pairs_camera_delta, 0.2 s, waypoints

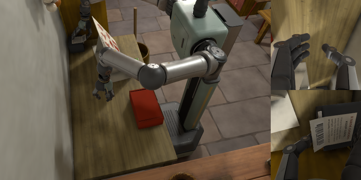R -388 -406 1611, -17 69 70, -96 4 -27, 82, tips 0 -10 145, 23 90 138, 0 90 138, -23 91 138. L -183 39 1191, -15 63 76, -96 10 -27, 27, tips 0 23 145, 23 -22 146, 0 -22 146, -23 -22 147. Base. Camera 1961, 1 -61 -79

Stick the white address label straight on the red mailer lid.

R: position x=-3 y=-3 z=-7 rotation rx=+1.0 ry=-1.5 rz=+1.2 grip=+1 thumb thumb_x=+0 thumb_y=+0 thumb_z=+0 index index_x=+0 index_y=+0 index_z=+0 middle middle_x=+0 middle_y=+0 middle_z=+0 ring ring_x=+0 ring_y=+0 ring_z=+0 | L: position x=+0 y=+0 z=+0 grip=+1 thumb thumb_x=+0 thumb_y=+0 thumb_z=+0 index index_x=+0 index_y=+0 index_z=+1 middle middle_x=+0 middle_y=+1 middle_z=+0 ring ring_x=+0 ring_y=+0 ring_z=+0 | base forward=+0 left=+0 turn_left=+0.0
